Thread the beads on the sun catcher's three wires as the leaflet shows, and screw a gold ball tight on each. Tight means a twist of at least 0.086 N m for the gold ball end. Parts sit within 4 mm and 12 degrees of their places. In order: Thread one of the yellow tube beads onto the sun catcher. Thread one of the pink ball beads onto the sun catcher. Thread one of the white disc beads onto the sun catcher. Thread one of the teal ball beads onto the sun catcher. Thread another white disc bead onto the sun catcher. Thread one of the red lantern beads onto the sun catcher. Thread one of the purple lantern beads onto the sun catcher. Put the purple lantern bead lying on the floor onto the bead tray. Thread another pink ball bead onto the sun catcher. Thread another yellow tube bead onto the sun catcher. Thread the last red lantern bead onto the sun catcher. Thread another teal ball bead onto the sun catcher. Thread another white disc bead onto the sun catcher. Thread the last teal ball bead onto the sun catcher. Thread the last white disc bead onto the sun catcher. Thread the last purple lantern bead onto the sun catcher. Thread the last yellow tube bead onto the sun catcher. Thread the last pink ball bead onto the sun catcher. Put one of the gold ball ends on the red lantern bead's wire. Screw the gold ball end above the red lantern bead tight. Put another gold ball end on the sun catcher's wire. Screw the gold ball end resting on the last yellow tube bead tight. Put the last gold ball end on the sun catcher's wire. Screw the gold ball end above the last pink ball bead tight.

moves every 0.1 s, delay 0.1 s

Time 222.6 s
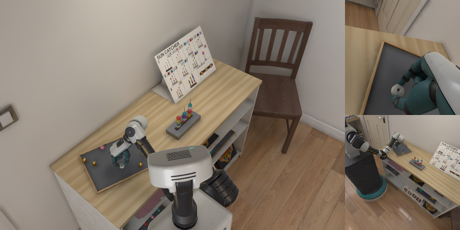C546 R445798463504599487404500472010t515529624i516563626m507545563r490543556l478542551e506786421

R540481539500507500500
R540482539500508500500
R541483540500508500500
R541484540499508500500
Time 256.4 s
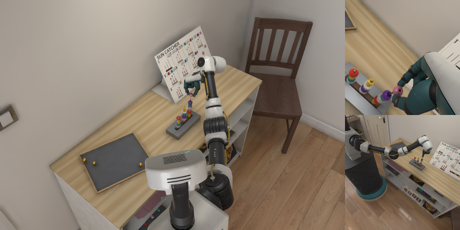C546 R526764544497600494410500544007t515530624i516560626m506545563r490543556l478542551e547743464

R500503497
R501501497
hold
hold
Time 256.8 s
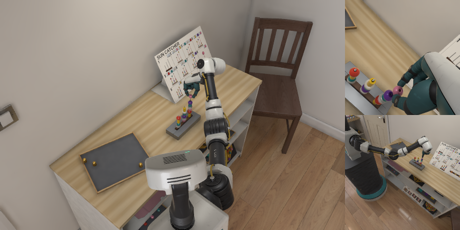C546 R526766544497600494410500544007t515530624i516560626m506545563r490543556l478542551e548744464

hold
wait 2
R499498497t502509498
hold
hold
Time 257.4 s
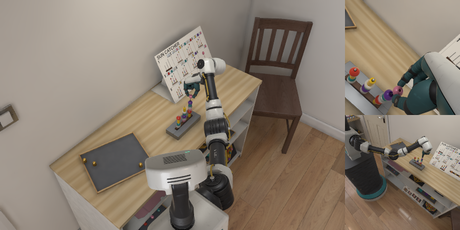C546 R526766544497600494410500544007t515530624i516560626m506545563r490543556l478542551e548744464

hold
R500503497
R500507497
R501510498
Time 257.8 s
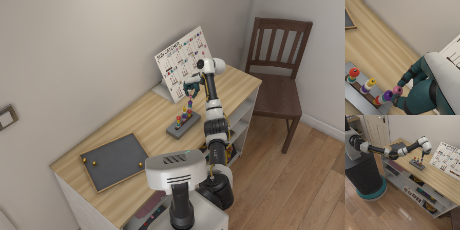C546 R525767544497600494410500544007t516530624i516560626m506545563r490543556l478542551e548745464

R501508498t501507498i501494498
R501506497t500502499i500498499
R500502497t500499500i500501500
R500500497t500497500i500503500
